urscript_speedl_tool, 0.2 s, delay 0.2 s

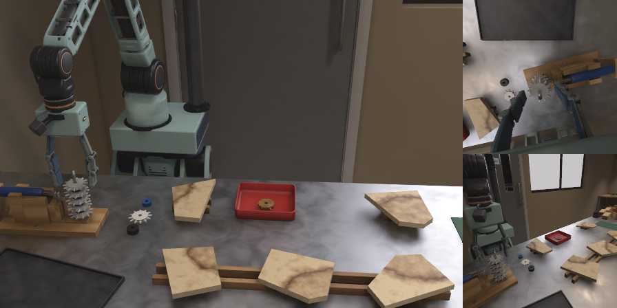R -379 607 1004, 0 100 0, -100 0 8, 71. Camera 743, -1 48 88, 100 2 0

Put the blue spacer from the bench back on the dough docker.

speedl(in_tool([0.000, 0.000, -0.070, 0.00, 0.00, 0.00]), a=5)
rq_move(125)
